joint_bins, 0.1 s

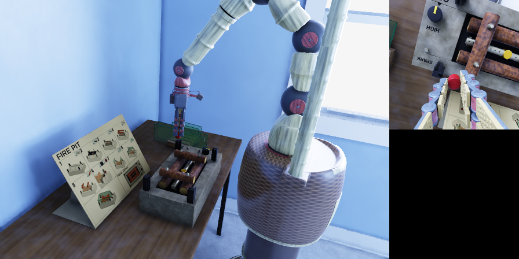R joints -6 3 38 104 1 34 -24, 496 53 232, 1 1 -100, -48 88 1, 22. Torso joints 284. Base. Camera -61 1087 793, 38 -82 -43, -89 -45 8

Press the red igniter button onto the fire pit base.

137 129 130 129 128 124 111 1 128 128 128 128
